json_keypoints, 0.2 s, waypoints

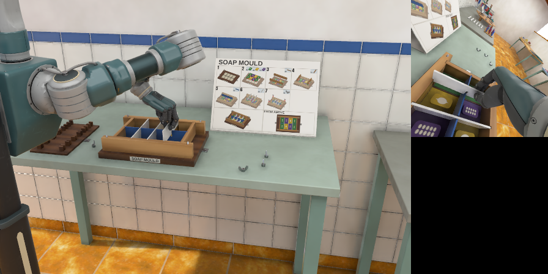R 506 -158 100, 8 -9 -99, 15 -98 11, 0, tips 14 39 124, 23 52 126, 7 54 125, -10 42 56, -22 42 51. Base. Camera -636 -881 669, 81 41 -42, 45 -89 -1
{"arm": {"points": [496.4, -146.4, 219.3, 504.8, -147.9, 99.2, 507.8, -167.5, 101.3], "thumb": [14.4, 38.5, 123.8], "index": [23.4, 52.1, 126.0], "middle": [6.6, 54.0, 124.7], "ring": [-9.9, 42.4, 55.9], "little": [-21.9, 41.6, 50.6]}, "base": [0.0, 0.0, 0.000]}

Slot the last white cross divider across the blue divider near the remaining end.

{"arm": {"points": [497.1, -147.1, 213.8, 505.3, -148.0, 93.7, 508.3, -167.7, 95.7], "thumb": [15.9, 49.4, 119.7], "index": [22.0, 45.0, 123.8], "middle": [5.8, 49.9, 122.4], "ring": [-10.0, 42.6, 55.7], "little": [-21.5, 41.7, 50.5]}}
